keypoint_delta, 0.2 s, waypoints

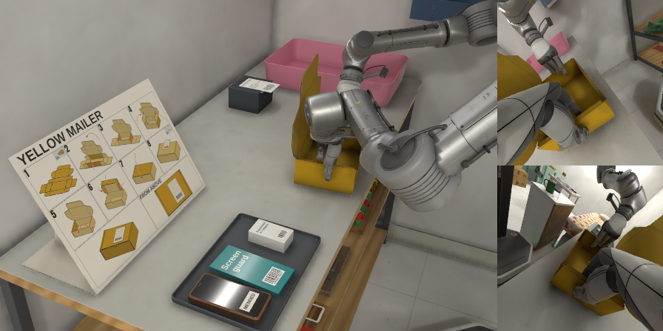R 295 685 1315, -3 100 -6, -31 -7 -95, 0, tips 18 45 134, 17 67 134, 7 50 67, -11 47 60. L 217 685 1103, -2 100 -5, -31 -5 -95, 6, tips 16 -35 132, 17 -67 134, 7 -48 73, -11 -44 65. Base. Camera 1512, 1 52 86, 100 -2 0

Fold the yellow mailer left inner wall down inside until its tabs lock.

R500506501502500499502500499t498514495i501494498m500499501r500500500 L495500488509502521506498511t499488497i502514496m500500500r500499499 B500500500
